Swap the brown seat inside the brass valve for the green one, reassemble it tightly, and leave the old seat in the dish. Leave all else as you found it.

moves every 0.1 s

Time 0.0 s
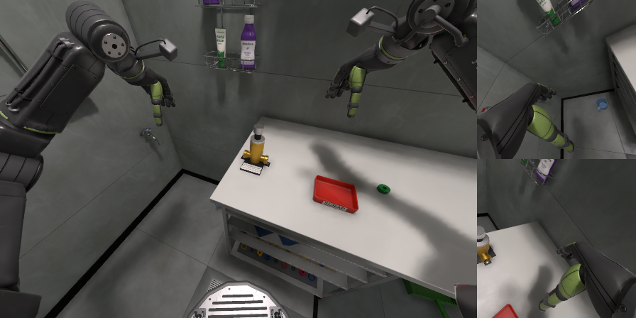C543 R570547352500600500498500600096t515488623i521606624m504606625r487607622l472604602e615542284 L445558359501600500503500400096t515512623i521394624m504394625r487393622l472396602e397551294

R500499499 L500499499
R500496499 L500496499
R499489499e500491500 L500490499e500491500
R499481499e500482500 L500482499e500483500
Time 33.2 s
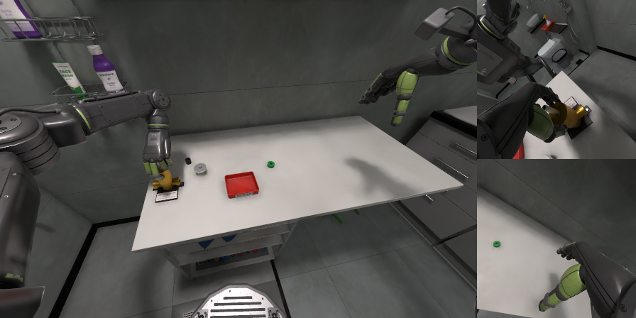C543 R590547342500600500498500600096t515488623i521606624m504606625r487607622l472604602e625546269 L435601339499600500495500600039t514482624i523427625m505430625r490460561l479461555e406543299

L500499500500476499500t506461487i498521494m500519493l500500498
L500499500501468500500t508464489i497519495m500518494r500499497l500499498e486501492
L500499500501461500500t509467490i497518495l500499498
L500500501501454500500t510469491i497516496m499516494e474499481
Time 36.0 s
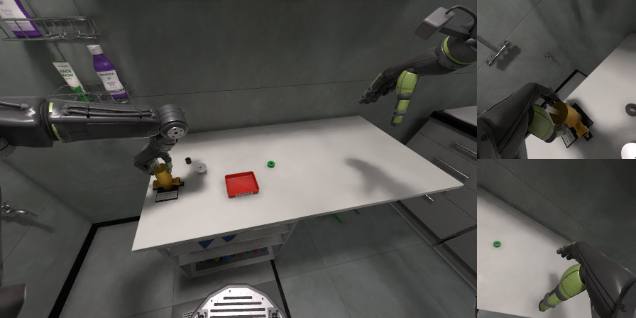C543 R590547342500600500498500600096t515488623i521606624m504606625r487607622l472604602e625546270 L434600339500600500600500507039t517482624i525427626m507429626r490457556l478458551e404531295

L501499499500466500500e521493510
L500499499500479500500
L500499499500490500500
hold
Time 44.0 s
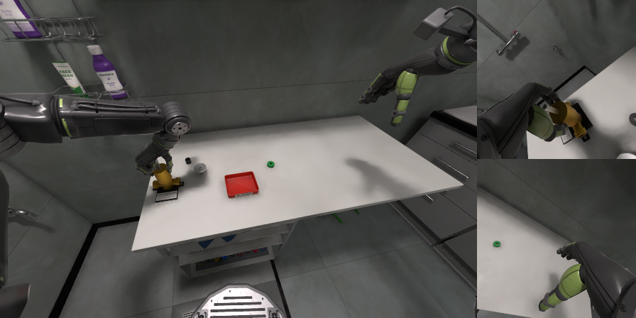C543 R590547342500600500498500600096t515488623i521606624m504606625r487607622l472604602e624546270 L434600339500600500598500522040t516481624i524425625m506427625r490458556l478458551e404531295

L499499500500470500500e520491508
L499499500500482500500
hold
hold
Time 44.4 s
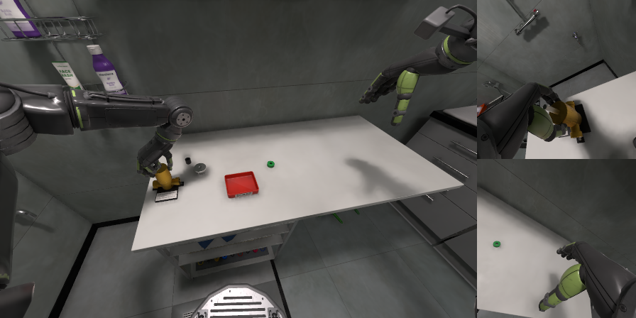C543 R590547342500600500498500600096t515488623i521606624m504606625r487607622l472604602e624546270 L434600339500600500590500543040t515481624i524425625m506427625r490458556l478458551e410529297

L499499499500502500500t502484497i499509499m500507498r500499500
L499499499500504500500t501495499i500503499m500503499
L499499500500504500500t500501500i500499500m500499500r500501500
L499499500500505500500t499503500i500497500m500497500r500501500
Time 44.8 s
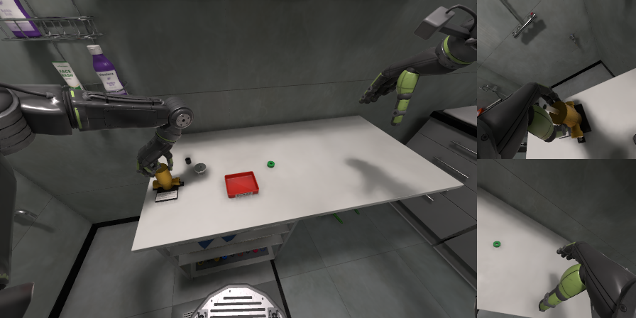C543 R590547342500600500498500600096t515488623i521606624m504606625r487607622l472604602e625546270 L434600339500600500592500538043t515483624i524423625m506426625r490458556l478458551e410529297

L499499499500510500500t500504500i500495500m500495500
L498499499500517500500t500514500i500486500m500485500r500500503l500502504
L498499499500530500500t500511500i500490500m500487500r500501504l500501503e490492491
L498499499500542500500m500492500r500501507l501502506
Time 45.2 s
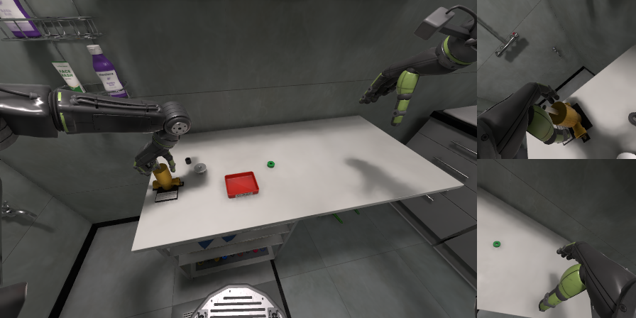C543 R590547342500600500498500600096t515488623i521606624m504606625r487607622l472604602e625546269 L434600339500600500600500503067t515494625i524412626m506412625r490459559l478460554e407527295

L498499499500550500500l501501504
L498500499500553500500r500500504l500500503
L498499499500554499500r500500502l500500502e460510469
L498499499499554500500t500499500r500500502
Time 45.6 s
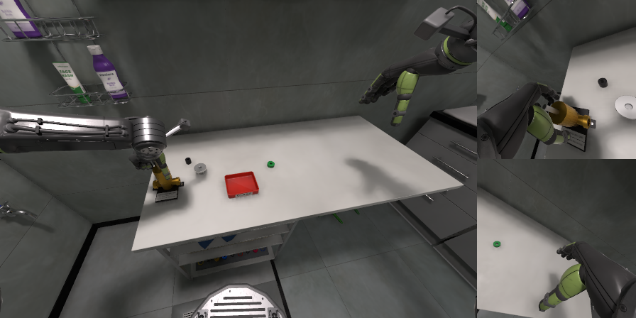C543 R590547342500600500498500600096t515488623i521606624m504606625r487607622l472604602e625546270 L433600339500600500571499430069t515495624i524411625m506412625r490460564l478461558e392528284

L499499500500554500500r500500502
L499499500500553499500l501500501e463525460
L499499500500549500500
L498500500500545500500
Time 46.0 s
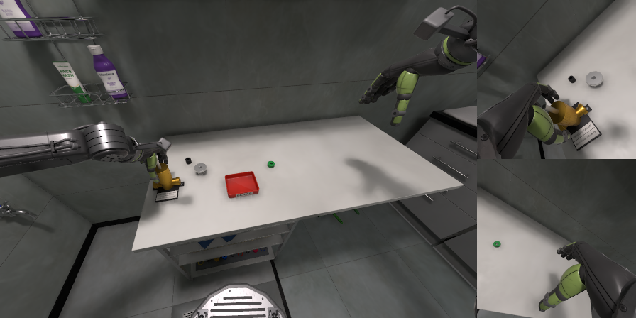C543 R590547342500600500498500600096t515488623i521606624m504606625r487607622l472604602e625546270 L434600340499600500502500400068t515495624i524411625m506412625r490460566l479461559e377536268

L499500501500542499500
L499499500500539499500
L499499500500536500500
L500499501500536500500
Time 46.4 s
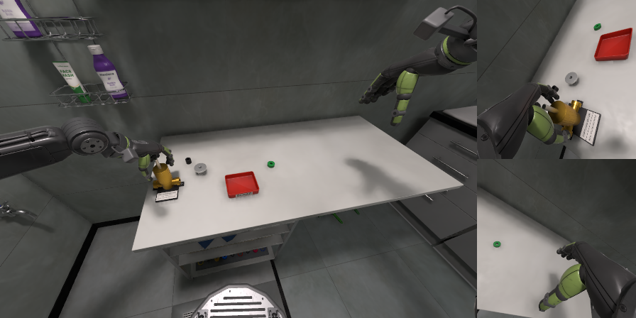C543 R590547342500600500498500600096t515488623i521606624m504606625r487607622l472604602e625546270 L433600340500600499446499416068t515495624i524411625m506412625r490460566l479461559e373541262

L501499501500536500500e500514506
L501499500500536500500e501521510
L500500500500540500500e506524519
L500500500500547500500
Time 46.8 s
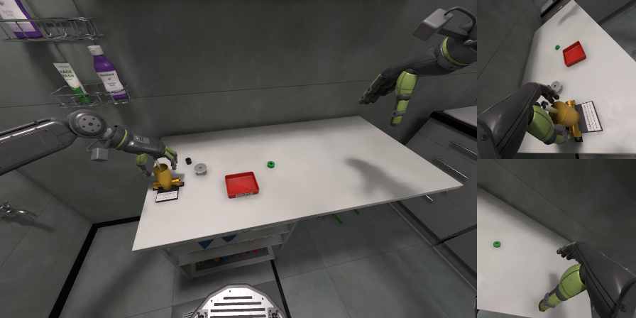C543 R590548342500600500498500600096t515488623i521606624m504606625r487607622l472604602e625546270 L433601341499600500408499460068t515495624i524411625m506412625r490460566l479461559e375549267

L501500499500551500500
L502498499500553500500
L502499499500555500500
L502499498500555500500e535496540
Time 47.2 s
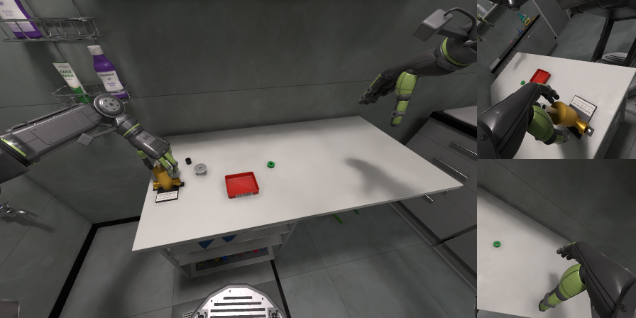C543 R590548342500600500498500600096t515488623i521606624m504606625r487607622l472604602e625546270 L434601340500600500404500529068t515495624i524411625m506412625r490460566l479461559e385553283

L501499498500555500500
L500498498500554501500e537493532
L500498498500553502500
L499498499500551502500e532482520
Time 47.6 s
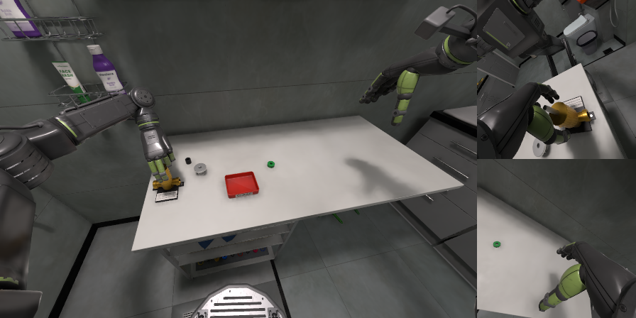C543 R590547342500600500498500600096t515488623i521606624m504606625r487607622l472604602e625546269 L435600340501600500465500593068t515495624i524411625m506412625r490460566l479461559e400550296

L499499498500543501500e525476513
L498498498500531501500e517480507
L498499498500518501500
hold
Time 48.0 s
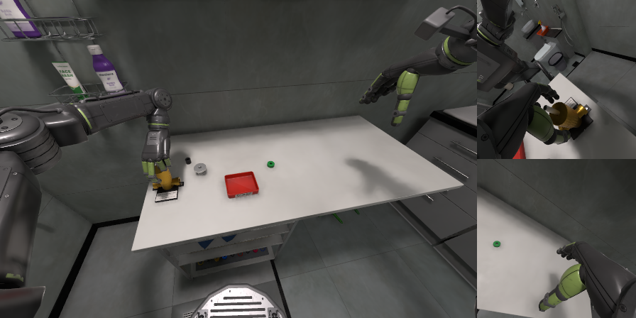C543 R590547342500600500498500600096t515488623i521606624m504606625r487607622l472604602e625546269 L435600339500600500504500600068t515495624i524411625m506412625r490460566l479461559e407542300

hold
L499500500500500500500
hold
L500499499
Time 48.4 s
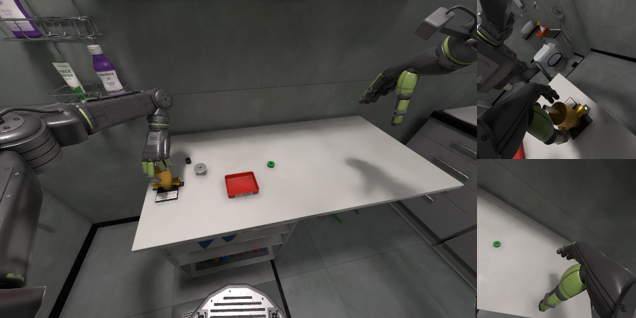C543 R590547342500600500498500600096t515488623i521606624m504606625r487607622l472604602e625546269 L435600339500600500504500600068t515495624i524411625m506412625r490460566l479461559e407543300

L500499499501499500500t500489500i500510500m500511500
L500499499501496500500t500488500i500512500m500512500
L499499499500495500500t500489500i500511500m500512500
Lt500490500i500512500m500512500
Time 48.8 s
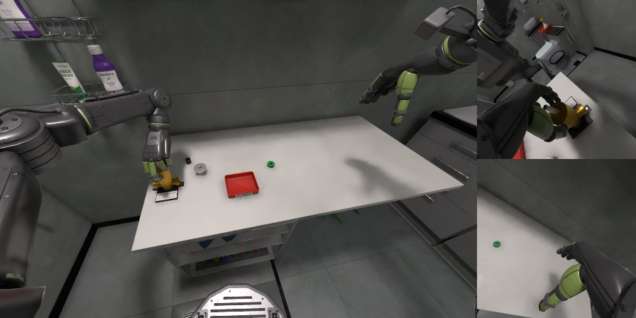C543 R590547342500600500498500600096t515488623i521606624m504606625r487607622l472604602e625546270 L435600340500600500499500600045t515484625i524424626m506425625r490460566l479461559e407543300

Lt500501500i500501500m500501500
Lt501495499i499502499m500500499r500500499l500500499
L499499499500497500500t501486497i499505498m500503498r500500497l500500497
L499499499500489500500t502479496i499509498m500508497
